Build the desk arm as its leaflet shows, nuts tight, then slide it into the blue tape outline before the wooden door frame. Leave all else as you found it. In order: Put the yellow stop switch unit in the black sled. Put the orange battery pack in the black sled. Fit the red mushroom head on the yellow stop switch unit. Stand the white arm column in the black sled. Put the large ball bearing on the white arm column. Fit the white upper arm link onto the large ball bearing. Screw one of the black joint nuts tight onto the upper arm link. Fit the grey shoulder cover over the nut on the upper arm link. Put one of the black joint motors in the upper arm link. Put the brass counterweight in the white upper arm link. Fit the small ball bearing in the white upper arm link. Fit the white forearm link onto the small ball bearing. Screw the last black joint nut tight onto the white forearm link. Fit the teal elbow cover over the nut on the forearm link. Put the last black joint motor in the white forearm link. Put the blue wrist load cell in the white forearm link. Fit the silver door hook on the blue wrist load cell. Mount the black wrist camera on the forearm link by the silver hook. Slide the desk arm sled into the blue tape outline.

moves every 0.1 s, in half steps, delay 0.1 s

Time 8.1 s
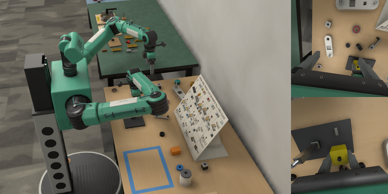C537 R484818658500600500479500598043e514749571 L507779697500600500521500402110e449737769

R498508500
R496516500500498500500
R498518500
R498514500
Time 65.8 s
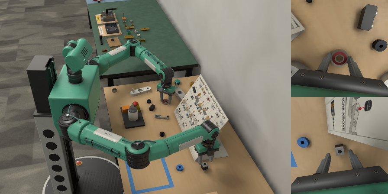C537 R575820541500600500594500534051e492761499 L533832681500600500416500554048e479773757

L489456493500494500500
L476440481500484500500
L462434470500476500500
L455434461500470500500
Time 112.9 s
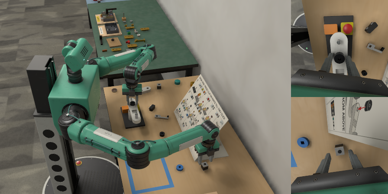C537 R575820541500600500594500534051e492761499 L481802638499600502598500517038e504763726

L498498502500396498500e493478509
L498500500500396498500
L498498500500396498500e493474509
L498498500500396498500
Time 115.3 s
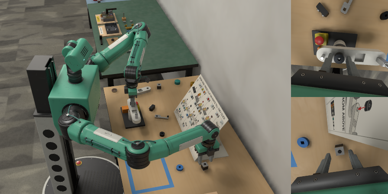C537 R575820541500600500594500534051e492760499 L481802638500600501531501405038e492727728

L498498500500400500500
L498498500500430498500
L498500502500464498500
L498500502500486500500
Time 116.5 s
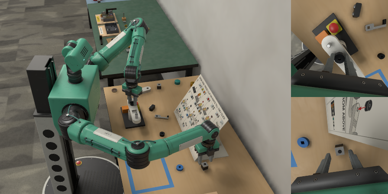C537 R575820541500600500594500534051e492761499 L481802638500600501582501443028e490722727

L498500500500586500500e513528507
L498500500498606502500
L498500500500608502500
L498500500500606502500e517532504
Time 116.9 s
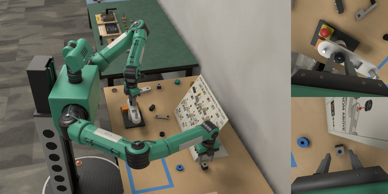C537 R575820541500600500594500534051e492761499 L481802638500600501532501405028e493729728

L500500500500606502500
L500500500500608500500
L500500500500608500500e514536502
L498500500500606502500
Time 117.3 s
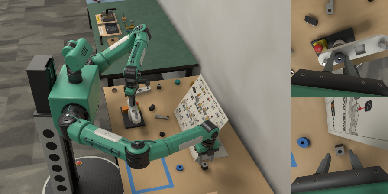C537 R575820541500600500594500534051e492761499 L481802638500600501461501408028e495734729

L498500498500606502500e512530503
L498500498500606502500
L498500498500606502500
L498500498498608502500e508530501
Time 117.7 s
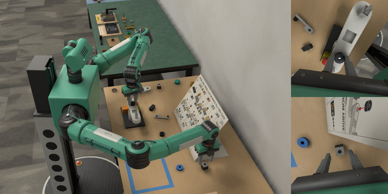C537 R575820541500600500594500534051e492761499 L481802638500600502403500475028e498742729

L498500498498608502500
L498500498500606502500
L498500498500604502500
L498500498500606502500e508526499
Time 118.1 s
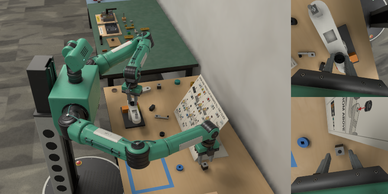C537 R575820541500600500594500534051e492761499 L481802638500600501411500546028e499746729

L498500498500608502500
L496500498500608504500
L496500500500606504500
L496500500500608502500e506526497
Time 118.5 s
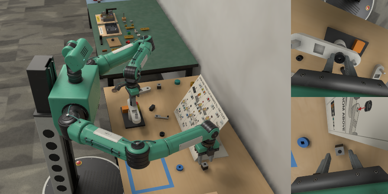C537 R575820541500600500594500534051e492761499 L481802638500600501482499598028e501754728

L496500500500608502500
L496500500500606502500
L496500500500606502500
L496500500500608502500e505528493
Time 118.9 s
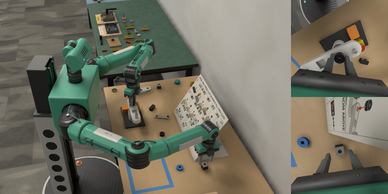C537 R575820541500600500594500534051e492760499 L481802638500600501560499580028e503760727

L496500500500606502500
L496500500500608502500e504524498
L498500500500598502500
L498500500500560502500
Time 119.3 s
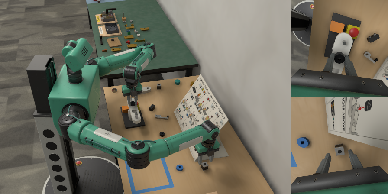C537 R575820541500600500594500534051e492760499 L481802638500600501599500511028e504764726

L498500500500520502500
hold
hold
L498500502500500502510
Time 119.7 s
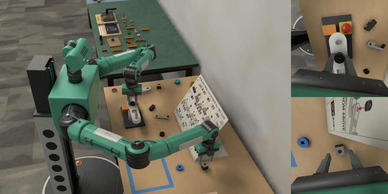C537 R575820541500600500594500534051e492760499 L481802638500600501600500493028e504765726

hold
hold
hold
L498498500500492500500
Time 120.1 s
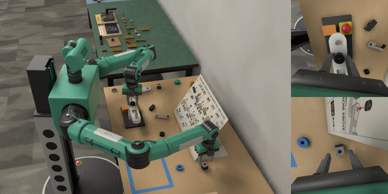C537 R575820541500600500594500534051e492760499 L481803638499600501600501493038e504765726

L498498500500456498500
L498498500500416498500
L496498500500398498500e494476505
L498498500500394498500
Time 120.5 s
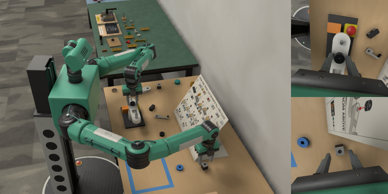C537 R575820541500600500594500534051e492760499 L481803638500600501597500526038e504764726

L498500500500394500500
L498498502500394500500e493478507
L498498500500396498500
L498498500500396498500e493474505
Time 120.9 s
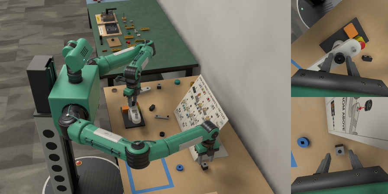C537 R575820541500600500594500534051e492761499 L481803638499600501547500588038e502758728

L498500500500394498500
L498498500502396498500
L498498500500398500500e493476505
L498498500500396500500
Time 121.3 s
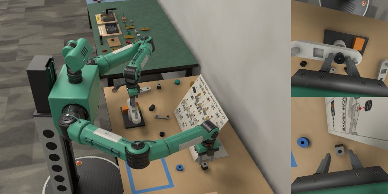C537 R575820541500600500594500534051e492761499 L481803638500600501460499592038e501751728

L498498500500394498500
L498498500500396498500
L498498500500394498500e492476503
L498498502500394500500
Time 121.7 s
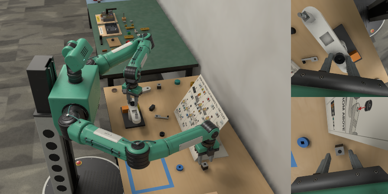C537 R575820541500600500594500534051e492761499 L481803638500600501410500543038e499747729

L498498500500396500500e490472503
L498498500500394500500
L498498500500394498500
L498498502500396498500
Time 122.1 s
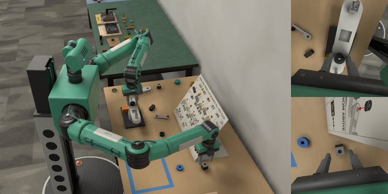C537 R575820541500600500594500534051e492760499 L481803638499600501407500464038e497740729

L498498500500396500500e488472499
L498498500500396500500
L498498500500394498500
L498498500500396498500e490472497
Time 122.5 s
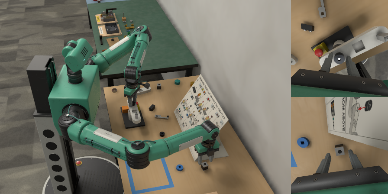C537 R575820541500600500594500534051e492761499 L481802638500600501471501404038e494733729

L498500500500396500500
L498498500500396500500
L498498500500394498500e485468496
L496498500500402498500
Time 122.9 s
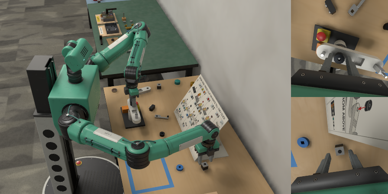C537 R575820541500600500594500534051e492761499 L481803638499600501549501413038e491726727

L496498500500430498500
L498498502500464500500
L500500502500484500500
hold
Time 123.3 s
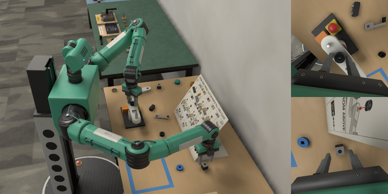C537 R575820541500600500594500534051e492760499 L481802638500600501582501442038e490723727

hold
L496498500500502500462
hold
L498498500500500500500
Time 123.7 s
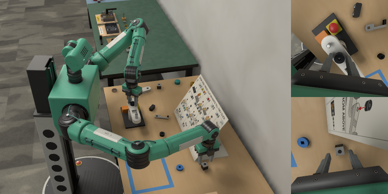C537 R575820541500600500594500534051e492760499 L481803638500600501583501444029e490723727

hold
L498498500500508500500
L498498500500546500500e506514503
L498498500500586500500
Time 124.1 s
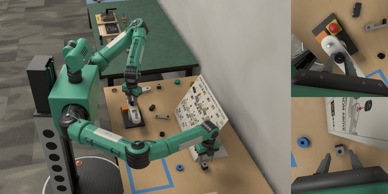C537 R575820541500600500594500534051e492760499 L481803638500600501581501442028e490723727

L498498500500604502500
L498498500500606502500e517536506
L498498500500608502500
L498498500500606502500e513530505
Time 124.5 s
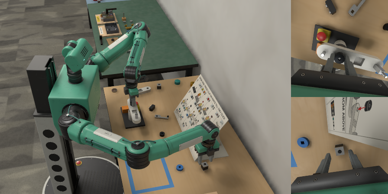C537 R575820541500600500594500534051e492761499 L481803638500600501511501401028e494731728

L498498500500606502500
L498500500500606502500
L498500500500608502500e512532501
L498500498500608502500
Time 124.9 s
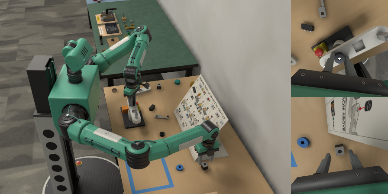C537 R575820541500600500594500534051e492761499 L481803638500600501435501424028e496738729

L498500498500606502500
L498500498500606502500e512532501
L498500498498606502500
L498500498498606502500e508530499
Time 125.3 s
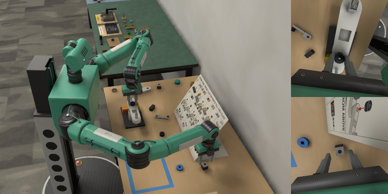C537 R575820541500600500594500534051e492761499 L481803638500600502401500486028e498742729

L498500498500606502500
L498500498500606502500
L498500498500606502500e508528499
L498500498500606502500
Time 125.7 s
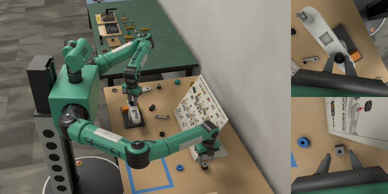C537 R575820541500600500594500534051e492761499 L481803638500600501429500570028e500750729

L496500498500606504500
L496500500500608504500e506526497
L496500500500606502500
L496500500500606502500
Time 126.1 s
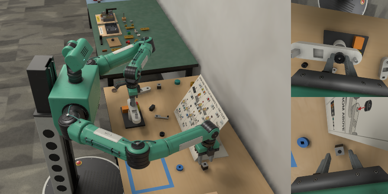C537 R575820541500600500594500534051e492760499 L481803638500600501493499600028e501754728

L496500500500608502500
L496500500500608502500e505526493
L496500500500608502500
L496500500500606502500
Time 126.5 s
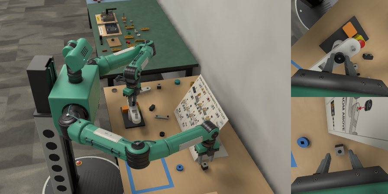C537 R575820541500600500594500534051e492761499 L481803638500600501576499565028e503761727

L496500500500606502500e504522496
L498500500500600502500
L498500500500562502500
L498500500500520502500
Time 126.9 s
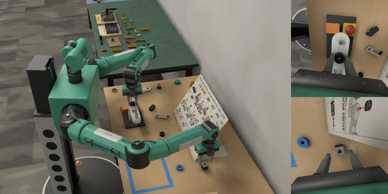C537 R575820541500600500594500534051e492760499 L481803638500600501600500496028e504765726

hold
hold
L498500500500498502510
hold
